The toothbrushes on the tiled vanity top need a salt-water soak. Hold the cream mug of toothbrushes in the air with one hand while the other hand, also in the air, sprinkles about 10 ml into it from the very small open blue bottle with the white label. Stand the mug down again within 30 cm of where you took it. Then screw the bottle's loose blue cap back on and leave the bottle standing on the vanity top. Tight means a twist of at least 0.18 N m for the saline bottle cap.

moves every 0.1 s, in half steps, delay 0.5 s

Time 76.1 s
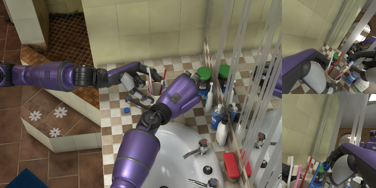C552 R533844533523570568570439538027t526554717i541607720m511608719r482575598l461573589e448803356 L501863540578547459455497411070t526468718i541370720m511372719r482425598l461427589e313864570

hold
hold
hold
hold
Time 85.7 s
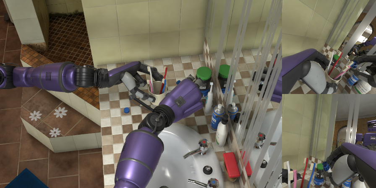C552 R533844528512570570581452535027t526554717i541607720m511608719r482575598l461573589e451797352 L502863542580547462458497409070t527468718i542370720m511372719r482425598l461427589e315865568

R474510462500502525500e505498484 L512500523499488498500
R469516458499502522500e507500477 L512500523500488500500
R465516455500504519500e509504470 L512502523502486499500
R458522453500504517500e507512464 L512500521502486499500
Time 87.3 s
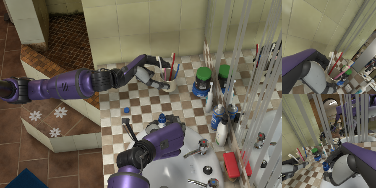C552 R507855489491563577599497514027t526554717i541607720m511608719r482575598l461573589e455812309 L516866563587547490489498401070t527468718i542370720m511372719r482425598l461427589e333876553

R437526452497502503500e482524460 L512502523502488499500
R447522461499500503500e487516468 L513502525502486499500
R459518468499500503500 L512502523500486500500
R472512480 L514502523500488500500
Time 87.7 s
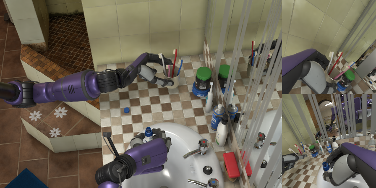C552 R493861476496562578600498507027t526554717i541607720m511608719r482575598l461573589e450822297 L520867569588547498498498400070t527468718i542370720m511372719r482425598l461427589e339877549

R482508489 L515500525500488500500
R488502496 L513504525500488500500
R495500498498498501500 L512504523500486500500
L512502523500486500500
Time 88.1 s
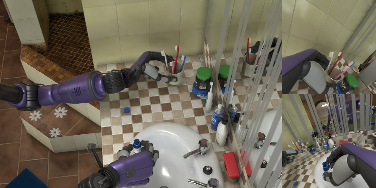C552 R481866466499562578600498502027t526554717i541607720m511608719r482575598l461573589e445830287 L523868575588547506507498400070t527468718i542370720m511372719r482425598l461427589e346878545

L514500523500488500500e554486484
R496498501 L513504525500488500500t501481497i499510498e552484486
L513504525500488500500
L512504523500488500500
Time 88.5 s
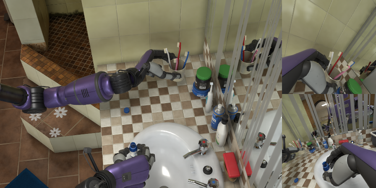C552 R478867463498563578600499503027t526554717i541607720m511608719r482575598l461573589e443832284 L527869581587547513516498401070t527468718i542370720m511372719r482425598l461427589e353878541

L514502523502488499500
L514504523500488500500
L514506523500488500500
L514506523500490500500
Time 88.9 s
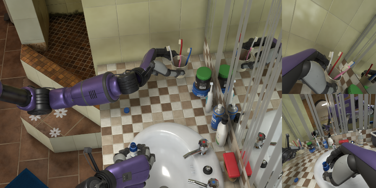C552 R478867463498563578600499503027t526554717i541607720m511608719r482575598l461573589e443831284 L530870586586547520524498403070t527468718i542370720m511372719r482425598l461427589e360876538

L515506520500490500500
L515506520499492498500
L517508519500492500500
L517510519500492500500e551474493
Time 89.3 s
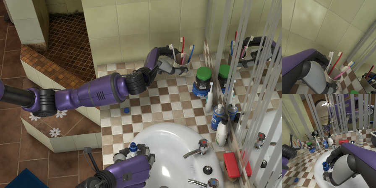C552 R478867463498563578600499503027t526554717i541607720m511608719r482575598l461573589e443831285 L534871592584547528533498406070t526468718i542370719m511372719r482425598l461427589e367875535

L517510518500494500500e547472494
L519510517500496500500
L518510515
L517510513498498501500
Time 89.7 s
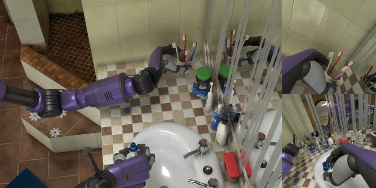C552 R478867463498563578600499503027t526554717i541607720m511608719r482575598l461573589e443831285 L538874597582547534539498408070t526468718i542370719m511372719r482425598l461427589e374872532

L517512511
L516508509
L513508508500500500500
L511506507
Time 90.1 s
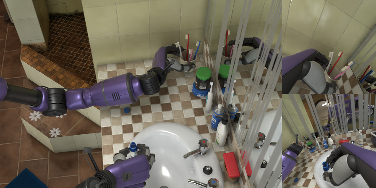C552 R478867464498563578600499503027t526554717i541607720m511608719r482575598l461573589e443831285 L543877602580546538543498410070t526468718i542370719m511372719r482425598l461427589e380869531

L508506506
L508502504
L505502502
L503500503
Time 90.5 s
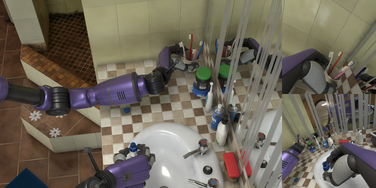C552 R478867463498563578600499503027t526554717i541607720m511608719r482575598l461573589e443831285 L548880604580547538544498410070t526468718i542370719m511372719r482425598l461427589e385866530

L501500502
hold
hold
hold
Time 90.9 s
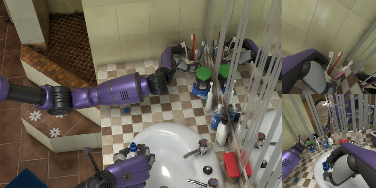C552 R478867464498563578600499503027t526554717i541607720m511608719r482575598l461573589e443831285 L551881606580547538544498410070t526468718i542370719m511372719r482425598l461427589e387864530

L496498501
Rt502517496m500491497
hold
L496496499
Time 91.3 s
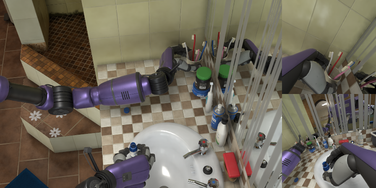C552 R478867464498563578600499503027t526554717i541607720m511608719r482575598l461573589e443831285 L551882606580547538544498410070t526468718i542370719m511372719r482425598l461427589e388864530

hold
hold
hold
hold
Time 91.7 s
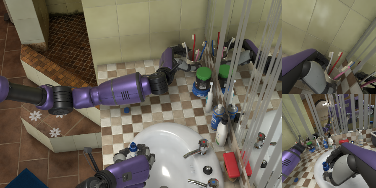C552 R478867464498563578600499503027t526554717i541607720m511608719r482575598l461573589e443831285 L551882606580547538544498410070t526468718i542370719m511372719r482425598l461427589e388864530

hold
hold
hold
hold
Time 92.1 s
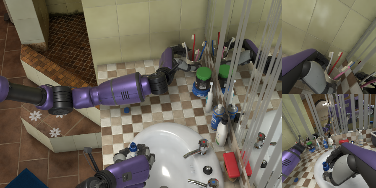C552 R478867463498563578600499503027t526554718i541607720m511608720r482575598l461573589e443831284 L551882606580547538544498410070t526468718i542370719m511372719r482425598l461427589e388864530

hold
hold
hold
hold
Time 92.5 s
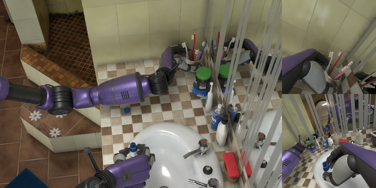C552 R478867463498563578600499503027t526554718i541607720m511608720r482575598l461573589e443831284 L551882606580547538544498410070t526468718i542370719m511372719r482425598l461427589e388864530

hold
hold
hold
hold
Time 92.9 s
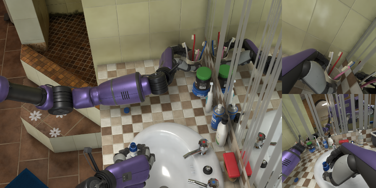C552 R478867463498563578600499503027t526554718i541607720m511608720r482575598l461573589e443831284 L551882606580547538544498410070t526468718i542370719m511372719r482425598l461427589e388864530

hold
hold
L498498501
L498502501
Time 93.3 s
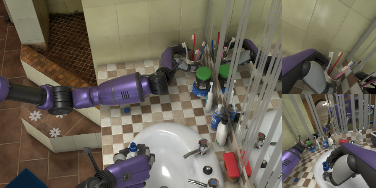C552 R478867463498563578600499503027t526554718i541607720m511608720r482575598l461573589e443831285 L551882606580547538544498410070t526468718i542370719m511372719r482425598l461427589e388864530

L500504500501500502500
L500504500
L501504502
L501506502501498502500
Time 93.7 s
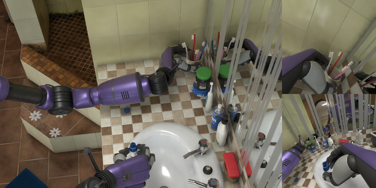C552 R478867463498563578600499503027t526554718i541607720m511608720r482575598l461573589e443831285 L551882606580547538544498410070t526468718i542370719m511372719r482425598l461427589e388864530

L500506500
L499502498498500501500
L496500499
L496498499
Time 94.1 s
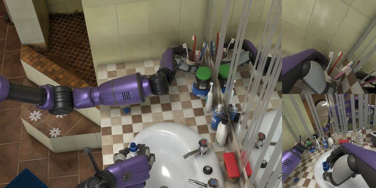C552 R478867463498563578600499503027t526554718i541607720m511608720r482575598l461573589e443831285 L552884607579548538544499410070t526468718i542370719m511372719r482425598l461427589e389863530

hold
L497498499
hold
hold
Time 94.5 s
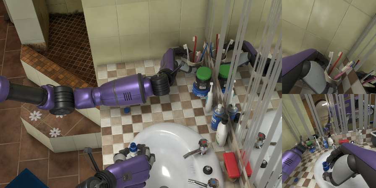C552 R478867463498563578600499503027t526554718i541607720m511608720r482575598l461573589e443831285 L552886607578549539545499411070t526468718i542370719m511372719r482425598l461427589e390863529

hold
Lt501486498i499507499m499506498
Lt500495500i500502500m500502500
Lt500501500i500499500m500499500l500500501
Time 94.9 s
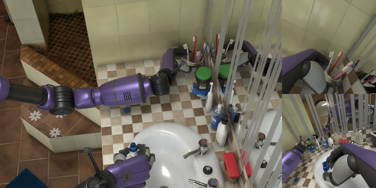C552 R478867463498563578600499503027t526554718i541607720m511608720r482575598l461573589e443831285 L552886607578549538545499410070t526468718i542370719m511372719r482425598l461427589e390863529

Lt500502500i500498500m500498500l500500501
Lt500503500i500497500m500497500l501500500
Lt500504500i500496500m500496500l501500500
Lt500510500i500490500m500488500r500504505l501503506
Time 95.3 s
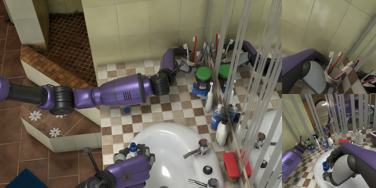C552 R478867463498563578600499503027t526554718i541607720m511608720r482575598l461573589e443831284 L552886607578549538545499410071t526468718i542370719m511372719r482425598l461427589e390863529

Lt500507500r500505507l500502506
Lr500503510l502504510
Lr500501506l501500506
L496498499l501499505
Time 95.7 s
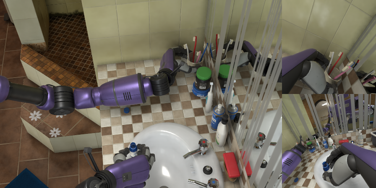C552 R478867463498563578600499503027t526554718i541607720m511608720r482575598l461573589e443831284 L552886607578549538545499410077t526471718i542367719m511369719r482425598l461427589e390863529

L490496497r500500504l501500503
L480492492l501500503
L465488485t500499500r500500504l501501502e494506500
L454484478502500499500r500500504l501501502e482514502
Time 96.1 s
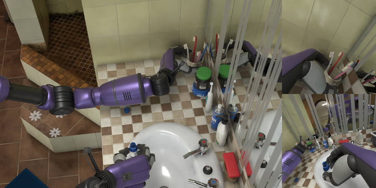C552 R478867463498563578600499503027t526554718i541607720m511608720r482575598l461573589e443831285 L552886607578549538545499411094t526479718i542358719m511358719r483429607l462431598e390863529

L449484475502502499500
L449482475503504501500
Rt503518495i499492497m499490496 L451480475503506503500
L453476474504510507500
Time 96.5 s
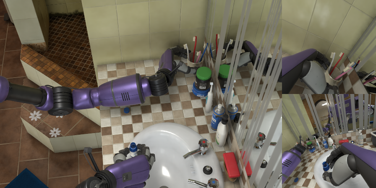C552 R478867464498563578600499504027t526554718i541607720m511608720r482575598l461573589e443831285 L549885605578549538545499410095t526479718i542358719m511358719r483429612l462430602e388864529

L457472474507516508500e466506524
L460468476508520510500e462502536
L462466477509524514500
L464466476510526516500
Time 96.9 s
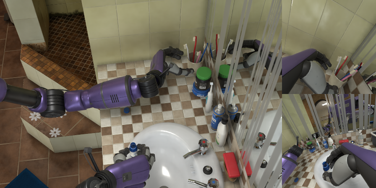C552 R478867464498563578600499504027t526554718i541607720m511608720r482575598l461573589e443831284 L539881600579549537543500409094t526478718i542358719m511358719r483430615l463431604e378871531

L466464476509528514500
L467466478509526514500
L473474484508520510500
L485484488504514505500
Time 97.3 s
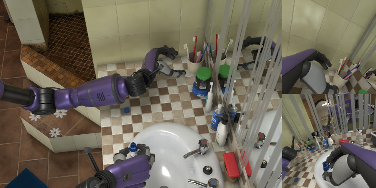C552 R478867464498563578600499504027t527554717i541607719m511608719r482575598l461573589e443831284 L529876594579553530531507405094t526478718i542358719m511358719r483430615l463431604e366874537

L494494494
L497496499500502500500
hold
hold
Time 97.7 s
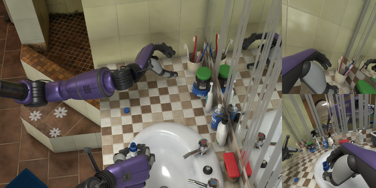C552 R478867464498563578600499504027t527554717i541607719m511608719r482575598l461573589e443831284 L523870589578559520514516402094t526478718i542358719m511358719r483430615l463431604e354874547

hold
hold
hold
hold
